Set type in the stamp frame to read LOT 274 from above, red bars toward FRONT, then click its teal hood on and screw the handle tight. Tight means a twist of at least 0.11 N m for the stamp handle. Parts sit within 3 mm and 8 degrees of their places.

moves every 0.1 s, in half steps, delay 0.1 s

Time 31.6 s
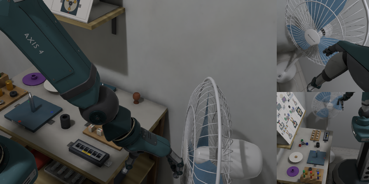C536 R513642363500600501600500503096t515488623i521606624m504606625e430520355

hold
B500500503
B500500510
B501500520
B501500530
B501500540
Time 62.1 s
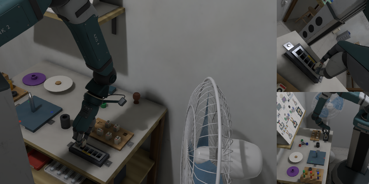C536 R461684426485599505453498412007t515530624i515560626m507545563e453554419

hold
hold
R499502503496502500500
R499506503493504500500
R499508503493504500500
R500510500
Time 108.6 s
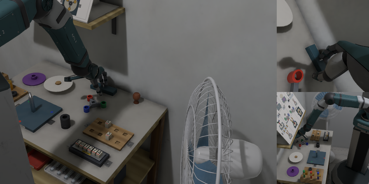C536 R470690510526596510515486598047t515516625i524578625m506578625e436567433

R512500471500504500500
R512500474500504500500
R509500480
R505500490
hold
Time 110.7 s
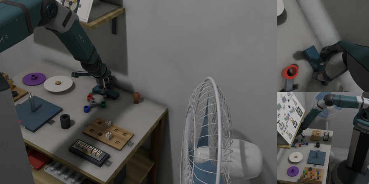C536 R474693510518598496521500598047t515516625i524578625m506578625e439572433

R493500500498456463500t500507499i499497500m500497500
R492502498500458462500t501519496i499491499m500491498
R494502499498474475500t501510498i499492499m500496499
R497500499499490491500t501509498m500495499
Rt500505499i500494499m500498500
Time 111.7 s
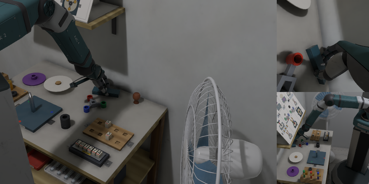C536 R474693511537593502497499600035t515523624i524574625m506572624e437572433

R504500507500538533500t501498500m500504500
R503500505501526521500i500502500
Rt500497500i500499500m500502500
Rt500497500i500499500
Rt500497500m500501501
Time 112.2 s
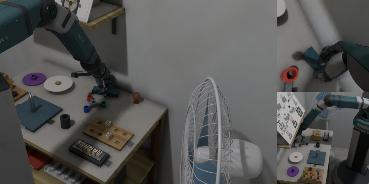C536 R474693512519598497519500598042t515520624i524577625m506576624e438574433

Rt500504501i500495500m500497501
Rt500504501m500496501
Ri500495500m500495500
Rt500505500i500495500m500495500
Rt500505500i500495500m500495500
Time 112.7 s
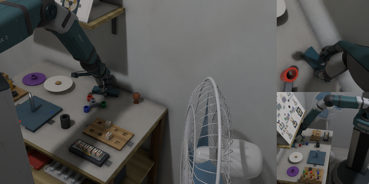C536 R474693512519598497519500598033t515523625i524571626m506571626e438573433

Rt500501499i500499500m500499500
Rt501516496i499494499m500494498
Rt503531489i498486496m499487494
R499496498t504541483i498480494m499481492
R498480497
R499460491i498479493m499480492
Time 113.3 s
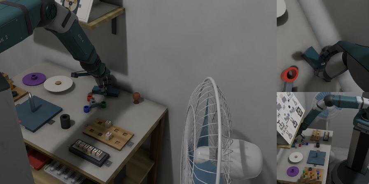C536 R473692512519598497519500598029t515526624i524570625m506570625e438572433

R498448463500502500500
R497448431498504501500
R493456407498506501500
R493464396498508501500
R494476390497508502500
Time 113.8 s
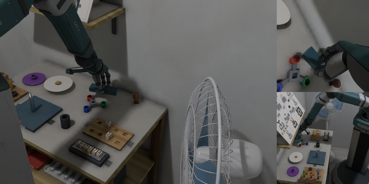C536 R472680495519598496523500597029t515525624i524570625m505570625e439552427

R493488388497508502500
R495496387496508500500
R495498387494510502500
R495498387495510503500
R495500387495512503500
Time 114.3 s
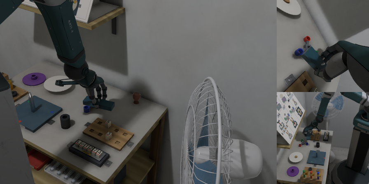C536 R470678466517598492530503595029t515525624i524570625m505570625e442541420

R495500387495512503500
R496500389495514503500
R495500387495514503500
R498500388496516500500
R496504393496516500500
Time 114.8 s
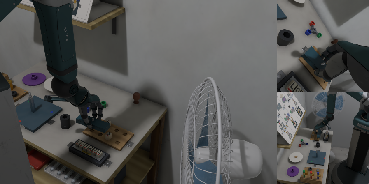C536 R468678441514598487540506591029t515525624i524570625m505570625e446537413

R497510405497516502500
R500522436497510502500
R501530468
R502524489498502501500
hold
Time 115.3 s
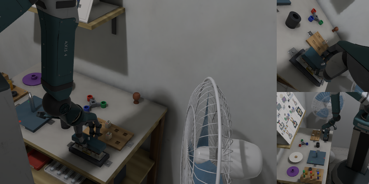C536 R467683424511598484548509587029t515525624i524570625m505570625e454540410

hold
hold
R500502500
R501504497498500501500
R501508497497500502500
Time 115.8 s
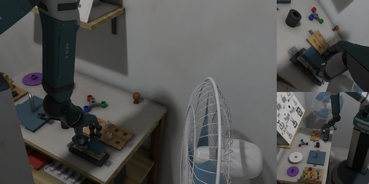C536 R467684424511598483549509587029t515525624i524570625m505570625e454541409

R500508500497500502500
R500506500497500502500
R499504498
R498506497504500495500
R495508496509500492500
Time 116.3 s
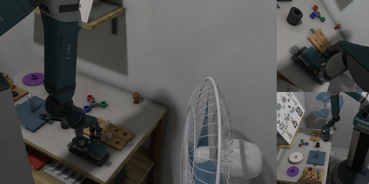C536 R467686423511598483549510587029t515525624i524570625m505570625e455542410

R496510498510500489500
R496510498510500489500
R498512497509500492500
R498512497506500494500
hold
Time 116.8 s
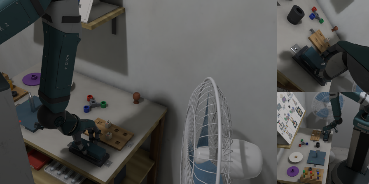C536 R467688423518598490549500587029t515525624i524570625m505569625e457549412

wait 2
R500504500
R500506500502500499500
R500512500
R500516500
R500520500
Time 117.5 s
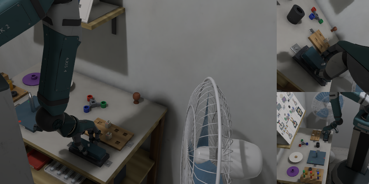C536 R467688423519598492549498587029t515525624i523570625m505569625e458550413

R500524500
R500526500
R500530500
hold
hold
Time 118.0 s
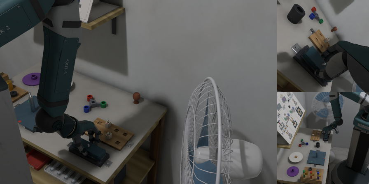C536 R467689423520598492549497587029t514524624i523569624m505569624e458551413

hold
R499518498
R499508498
R499502498
R499496498
R499492498
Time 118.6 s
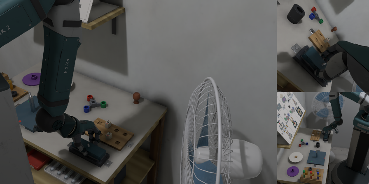C536 R467689423519598492549498587029t515524624i523569625m505569624e458550413

R500490500
R500492500
hold
hold
hold
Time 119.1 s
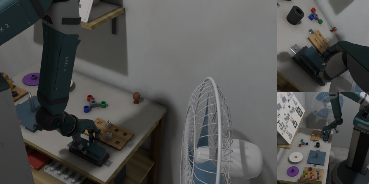C536 R467687423519598491549498587029t515524624i523569625m505569624e457549412

hold
R500504500
R500506500
R500506500
hold
hold
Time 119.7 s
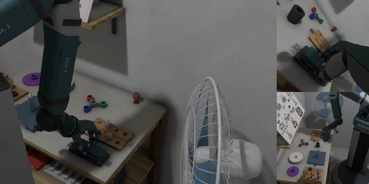C536 R467689423519598491549498587030t515524624i523569625m505569625e458550413

hold
Rt502522494i499490498m500490497
Rt501500500i500499500m500499500
Rt500498500i500502500m500502500
Rt500496500i500504500m500504500
Rt500490499i500510500m500509500
Ri500510500m500509500
Rt500495500i500504500m501504500
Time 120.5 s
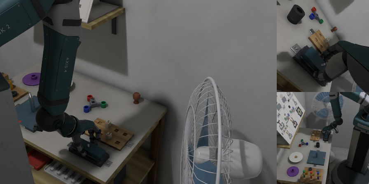C536 R467688423519598491549498587048t515515624i524578625m505577625e458550413

Rt500501500
R499488498
R499468498
R508448512502504503500
R521438534507510507500
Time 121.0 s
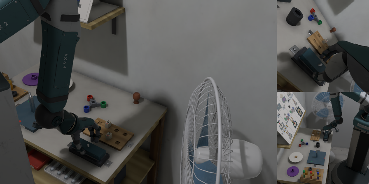C536 R467683424518598492550498587047t515516624i523578625m506577625e455544411

R536448560510518512500
R550470582513524518500
R557490597516528521500
R560498602518530522500
R557498601518530522500
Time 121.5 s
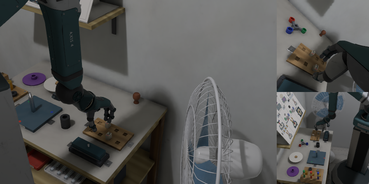C536 R479676444502600501567497574047t515516624i523578625m506577625e451537409

R556498599518532522500
R558498598517532520500
R558498598517532520500
R558498598517532520500
R558500598517532520500
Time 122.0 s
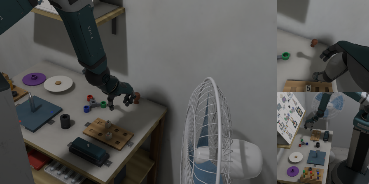C536 R493675470486597518585503552047t515516624i523578625m506577625e452545414

R557500597517532520500
R557500597517532520500
R553502587516530518500
R543510572512524516500
R530512547508516509500
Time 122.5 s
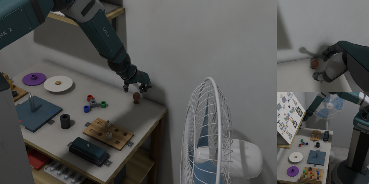C536 R505676494476591535595513529047t515516624i523578625m506577625e455559420

R514508522
hold
R501498497502500499500
hold
R499514498
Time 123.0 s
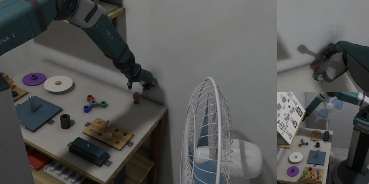C536 R507677497476589538595514527047t515516624i523578625m506577625e455562420

R499540498
R499554498
R499554498
R499536498
R499518498
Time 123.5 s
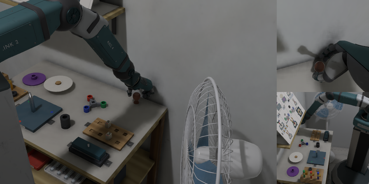C536 R507688497476589538595514527047t515516624i523578625m506577625e456571422

hold
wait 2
Rt500505500i500496500m500496500
hold
Ri500496500m500496500
Rt500504500i500496500m500496500
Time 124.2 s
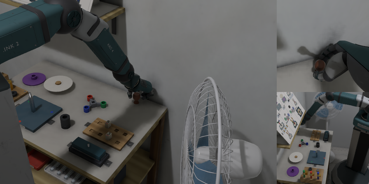C536 R507688497476589538595514527038t515520624i523574625m506573625e456572422

Ri500496500m500496500
Rt500503500i500496500m500496500
Rt500503500i500496500m500496500
Rt500503500i500496500m500496500
Rt500503500i500496500m500496500
Rt500504500i500496500m500496500
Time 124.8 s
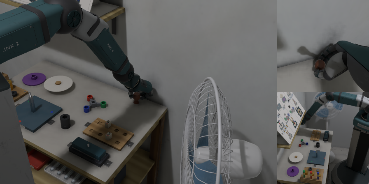C536 R507688497476589538595514527029t515524624i523568625m506568625e456572422

Rt500499500i500501500m500501500
Rt500507498i500498499m500498499
Rt501515497i499495499m500494498
Rt502520495i499491498m500491497
R500490500
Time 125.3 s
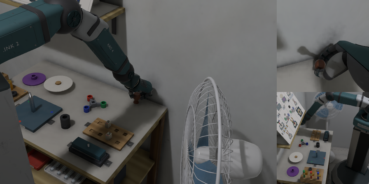C536 R507688497476589538595514527025t515526624i524567625m506567625e456572422

R500470500t501518495i499489497m499490496
R495446492
R487430475
R474436452500502500500m500490497
R460460426
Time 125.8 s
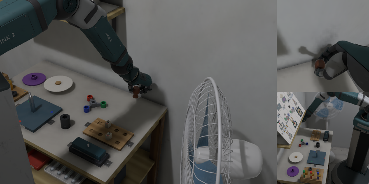C536 R505676492477589538596514526024t515527624i524566625m506566625e455557419

R449484409498504501500
R446494404498504501500
R448496403498506501500
R447496401498506501500
R445496402498506501500
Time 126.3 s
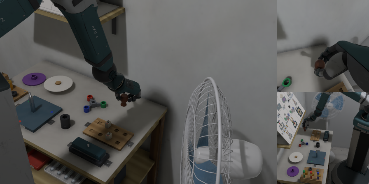C536 R492673468478589539596514522024t515527624i524566625m506566625e453542412

R446496404500506500500
R446496404500506500500
R445496402498506501500
R448496403498508501500
R448496403498508501500
